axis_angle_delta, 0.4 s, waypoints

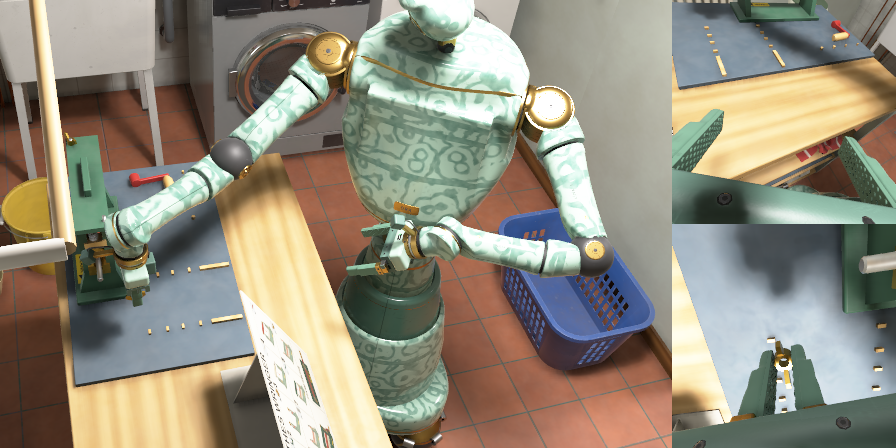R 558 -486 118, 0 0 -100, -79 -61 0, 15. L 314 -64 182, 0 -85 -53, -100 -1 1, 110. Base. Camera 1549 125 1532, -69 -14 -71, -29 95 9

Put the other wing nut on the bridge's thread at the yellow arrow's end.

right position: -3.6 -3.4 14.9; rotation: 0.11 0.19 0.98 1.7; gripper: 0.0
left position: 0.0 0.0 0.1; rotation: -0.04 -0.97 0.22 0.1
base: 0.0 0.0 0.0
